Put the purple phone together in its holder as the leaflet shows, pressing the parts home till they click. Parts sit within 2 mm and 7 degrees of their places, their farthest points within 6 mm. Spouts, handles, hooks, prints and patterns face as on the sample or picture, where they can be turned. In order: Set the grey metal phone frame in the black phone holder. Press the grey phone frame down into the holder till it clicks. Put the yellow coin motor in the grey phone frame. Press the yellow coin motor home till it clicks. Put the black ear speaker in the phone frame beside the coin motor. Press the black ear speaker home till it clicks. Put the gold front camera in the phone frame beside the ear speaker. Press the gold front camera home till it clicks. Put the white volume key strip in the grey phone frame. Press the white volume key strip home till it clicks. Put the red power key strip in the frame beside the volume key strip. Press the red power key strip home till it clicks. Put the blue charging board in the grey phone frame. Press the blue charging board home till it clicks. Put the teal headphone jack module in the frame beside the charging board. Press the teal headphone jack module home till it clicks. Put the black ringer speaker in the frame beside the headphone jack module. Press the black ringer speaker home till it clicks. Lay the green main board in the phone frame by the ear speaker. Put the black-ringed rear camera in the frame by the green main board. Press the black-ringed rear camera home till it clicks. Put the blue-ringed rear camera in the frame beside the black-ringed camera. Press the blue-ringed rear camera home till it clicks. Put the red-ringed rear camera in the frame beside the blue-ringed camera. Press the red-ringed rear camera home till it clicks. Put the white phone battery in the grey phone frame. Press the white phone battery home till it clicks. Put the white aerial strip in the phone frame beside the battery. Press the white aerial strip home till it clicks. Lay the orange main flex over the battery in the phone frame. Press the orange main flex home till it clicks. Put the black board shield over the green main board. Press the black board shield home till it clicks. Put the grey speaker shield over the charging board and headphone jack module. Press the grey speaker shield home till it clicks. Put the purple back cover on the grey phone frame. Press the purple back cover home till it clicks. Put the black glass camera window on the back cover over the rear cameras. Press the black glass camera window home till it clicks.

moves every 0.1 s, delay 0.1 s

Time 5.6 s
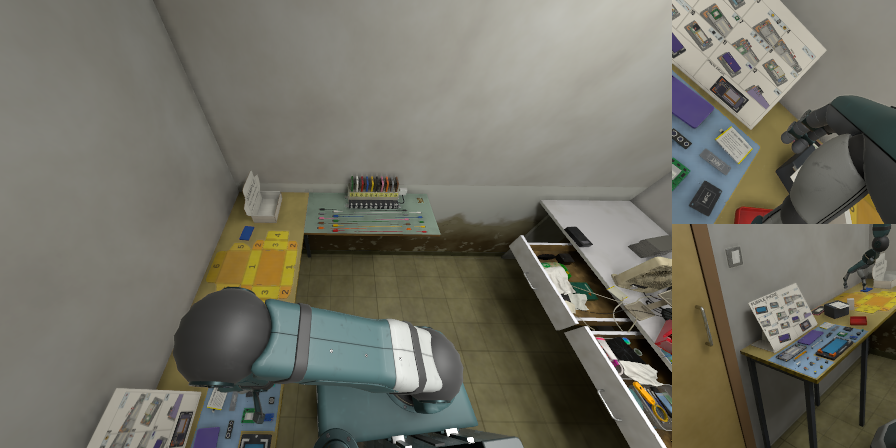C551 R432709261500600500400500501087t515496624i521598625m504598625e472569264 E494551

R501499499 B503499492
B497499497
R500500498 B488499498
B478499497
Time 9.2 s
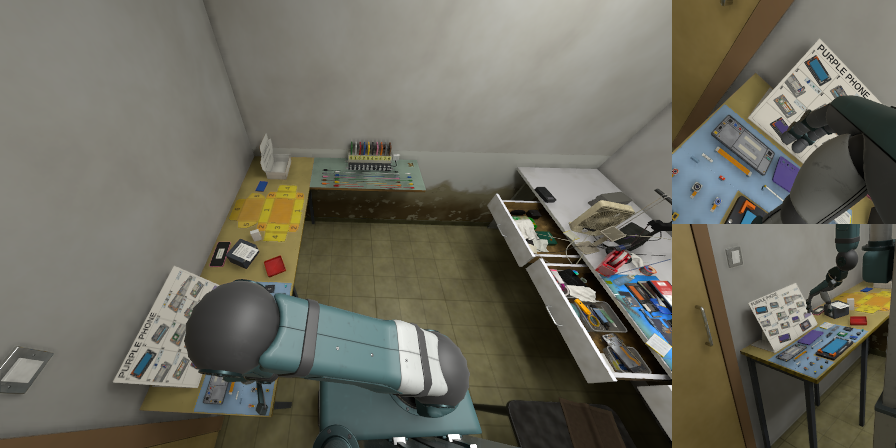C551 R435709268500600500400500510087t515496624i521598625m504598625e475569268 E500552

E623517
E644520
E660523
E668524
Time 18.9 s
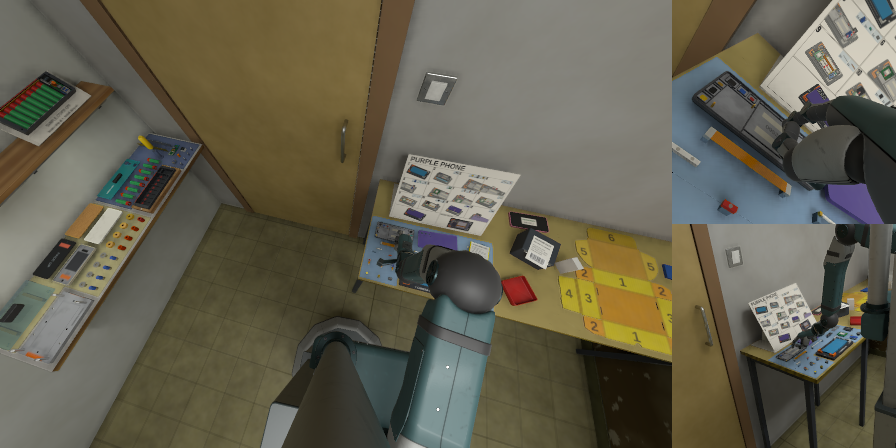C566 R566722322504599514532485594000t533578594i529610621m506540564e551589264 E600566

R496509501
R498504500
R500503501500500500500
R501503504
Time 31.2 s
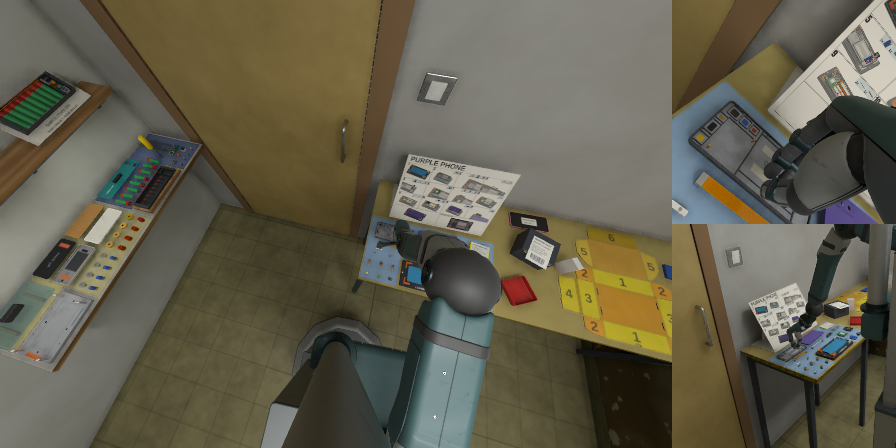C566 R564714331502600500526500597003t515535624i521553625m504554626e548583263 E600566

R514501502t500467500i500536499m500535500
R505500501
Rt500488499
hold
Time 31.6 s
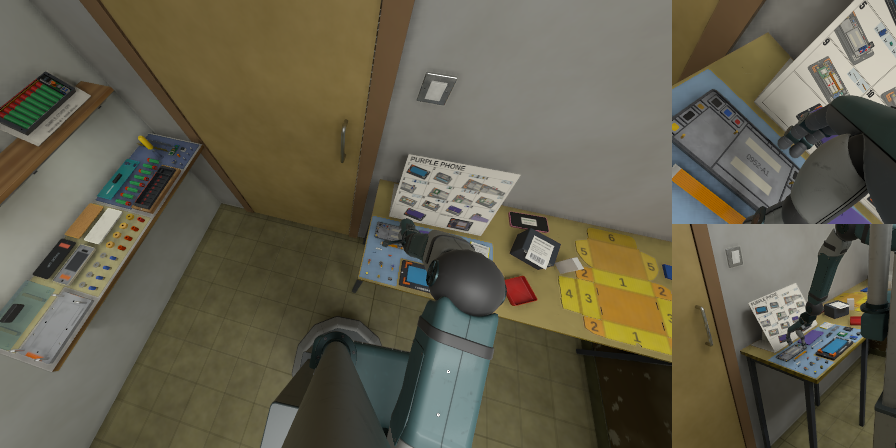C566 R569715332504600499526500597079t515500625i521594626m504595626e550585263 E600566

hold
R504501500
R517503503500501498500
R527506505500500497500
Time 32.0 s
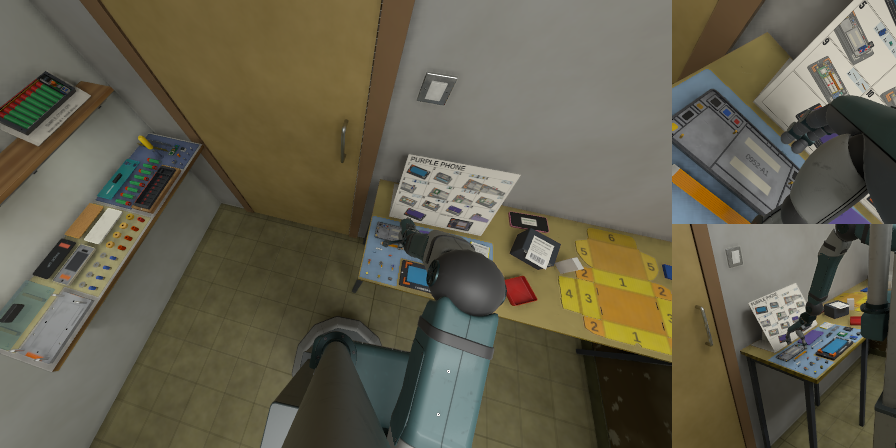C566 R570715332504600499526500597086t515496624i521597625m504598626e551585263 E600566

R525508505499500497500
R517508503
R509505501500500499500
hold
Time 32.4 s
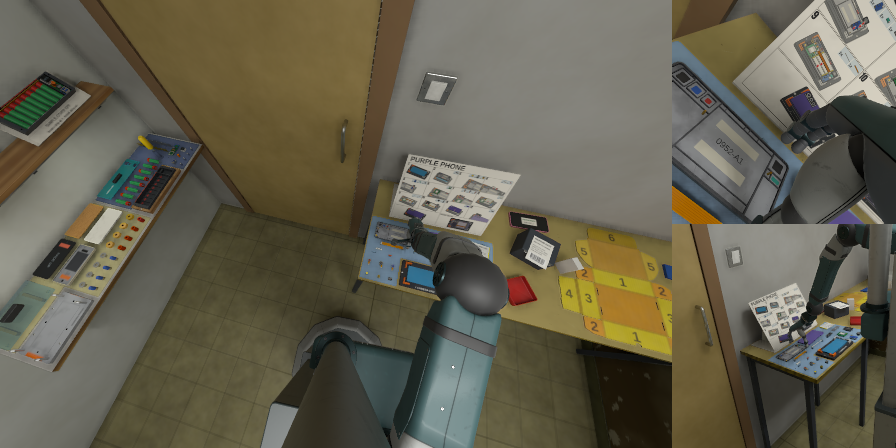C566 R579718334508600497526500596086t515496624i521597625m504598626e555590263 E600566

hold
hold
R500502500
R500505500
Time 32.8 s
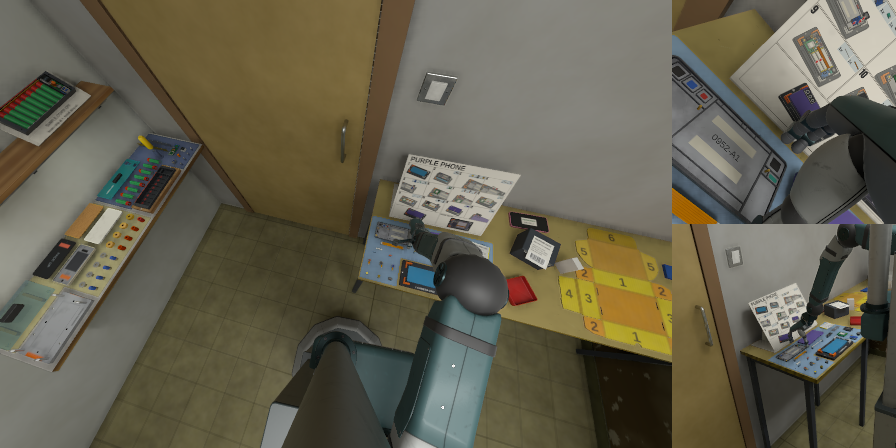C566 R581719334508600498526500596086t515496624i521597625m504598626e555591263 E600566

R500508500
R500509500
R500508500
R500505500
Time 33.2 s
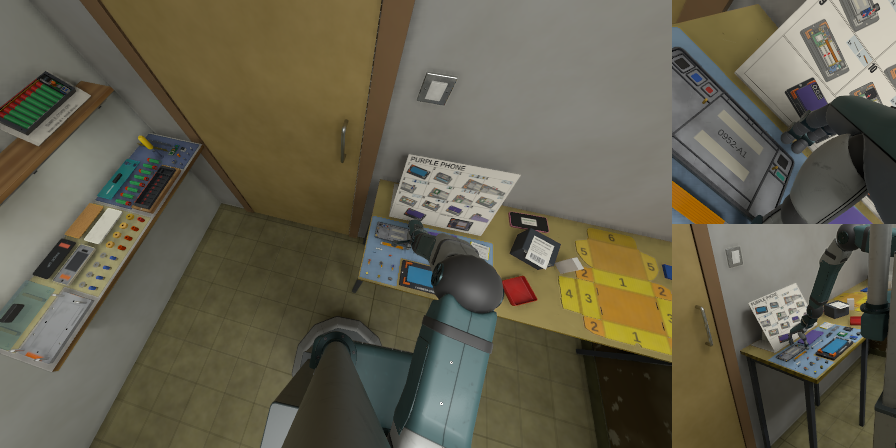C566 R580723334508600498526500596086t515496624i521597625m504598626e556594264 E600566

hold
hold
Rt500505500i500494500m500496500
hold
Rt500505500i500494500m500496500
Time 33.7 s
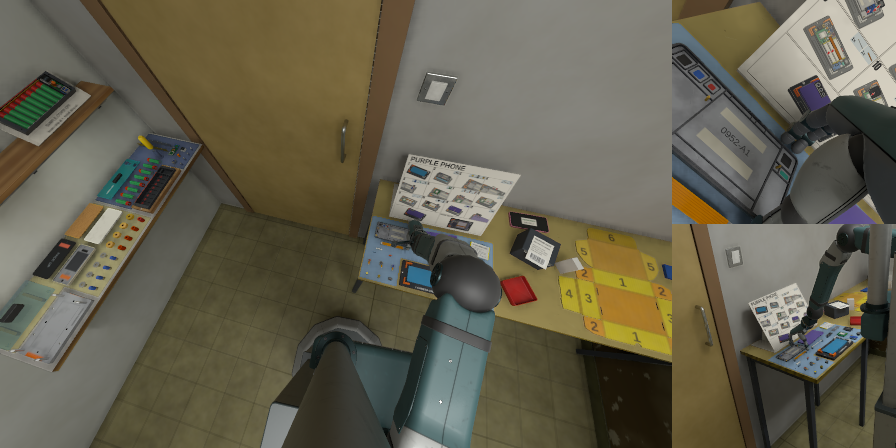C566 R580723334508600498526500596084t515497624i521596625m504597626e556595264 E600566

Rt500505500i500494500m500495500
Rt500505500i500494500
Rt500500501i500499500m500495500
Rt500499500m500495500
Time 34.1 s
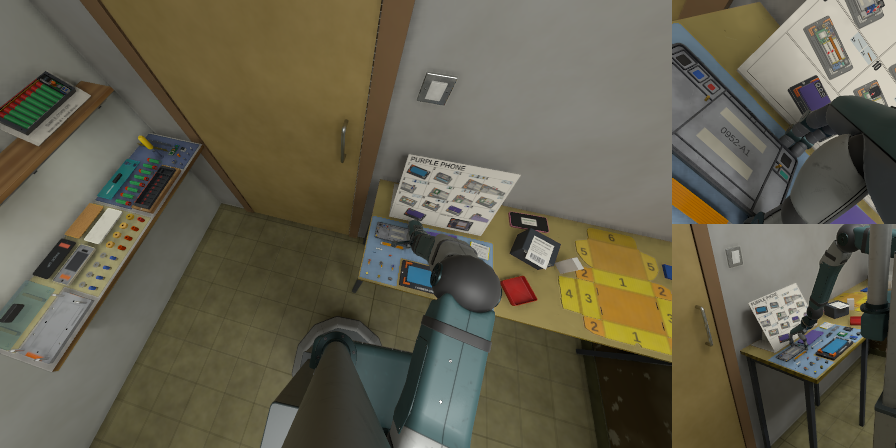C566 R580723334508600498526500596073t515502624i521590625m504591626e556595264 E600566

Rt500505500i500497500m500500499
Rt501514500i500492500m500499499
Rt501521500i500488500m500497500
R500500500t501521500i499486500m500494500
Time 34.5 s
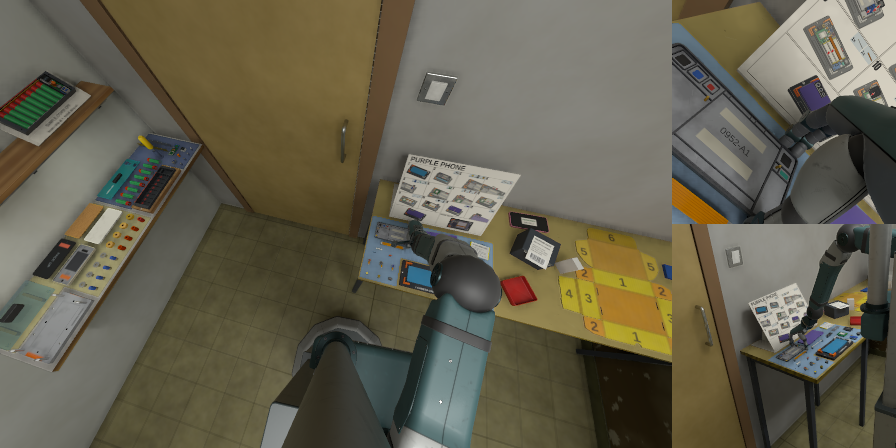C566 R580723334508600498526500596071t515503624i521589625m504590625e556595264 E600566

R501500503i499485500m500493500
R501500506t501520499
R502500507
R502500506t501516500i500489500m500495500
Rt500505500i500497500m500499500
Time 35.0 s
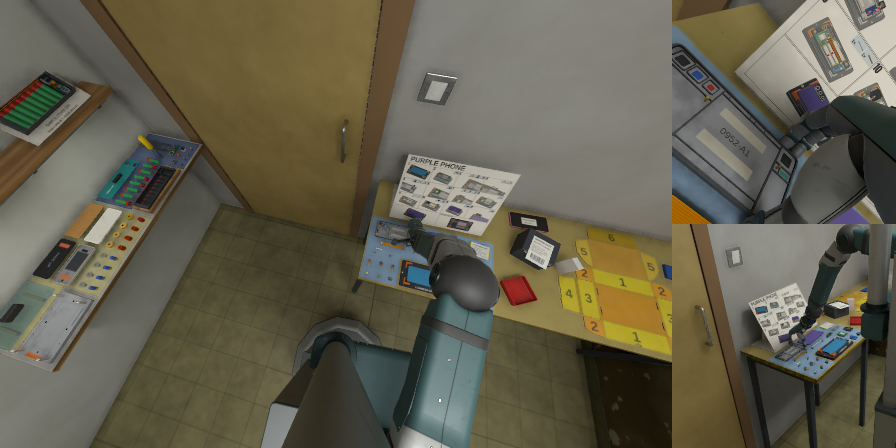C566 R581723336508600498526500596071t515503624i521588625m504589625e556596264 E600566

Rt500499500i500501500m500501500
R500500500t500497500i500503500m500503500
Rt500496500i500505500m500505500
Rt500493500i500509500m500508500
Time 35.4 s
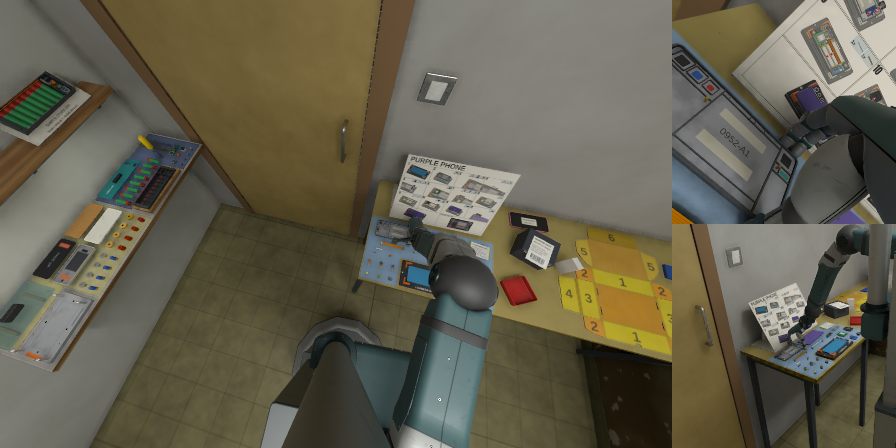C566 R581723337508600498526500596076t515500624i521591625m504592625e556597264 E600566

Rt500496500i500507500m500506500
Ri500503500m500503500
R500499500
R499496501
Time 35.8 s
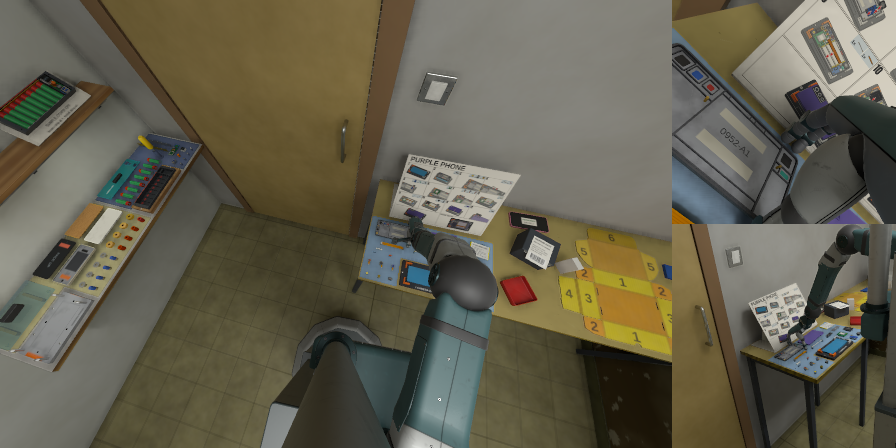C566 R581723337508600498526500596088t514495624i521599625m504598626e556597264 E600566

R497493501500501501500t501500500
R491490502
R484489504501500502500
R479491507501500502500
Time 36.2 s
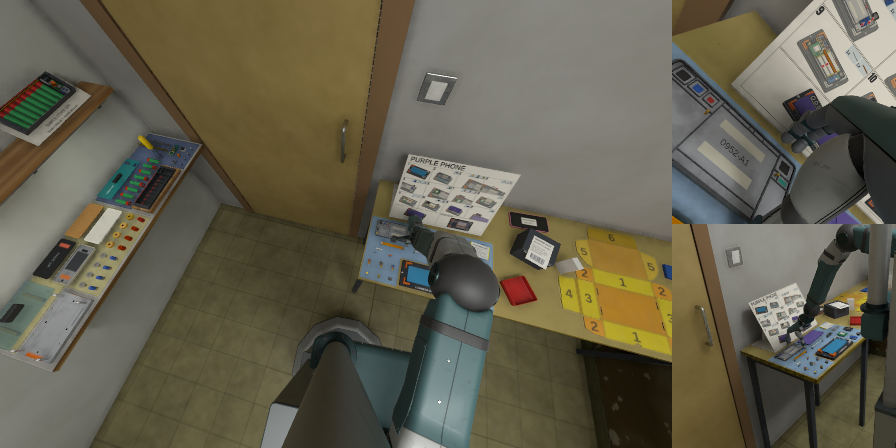C566 R578720338506600498527500596088t515495624i521598625m504598626e554595264 E600566

R477494507501500503500
R479497506
R483498505500499502500
R490499504
